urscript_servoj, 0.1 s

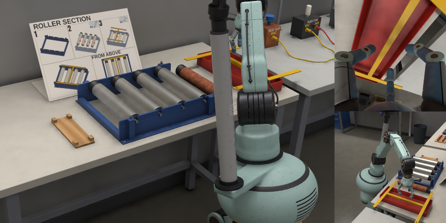R joints 51 24 76 10 73 46, 353 -412 122, 0 1 -100, -17 -99 -1, 69, tips 0 -42 146, 37 22 146, -37 21 147. Torso joints 145. Base. Camera -911 1292 953, 62 -62 -48, -69 -72 4
servoj([0.8897, 0.4127, 1.3311, 0.1677, 1.2771, 0.8109])
rq_move(131)
set_thumb([0.000, -0.042, 0.146])
set_index([0.037, 0.022, 0.146])
set_middle([-0.037, 0.021, 0.147])
set_torso([0.145])
set_base([0.000, 0.000, 0.0000])

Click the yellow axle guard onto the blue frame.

servoj([0.8960, 0.4067, 1.4387, 0.1737, 1.1770, 0.7891])
rq_move(167)
set_thumb([0.000, -0.031, 0.146])
set_index([0.027, 0.016, 0.146])
set_middle([-0.027, 0.015, 0.147])
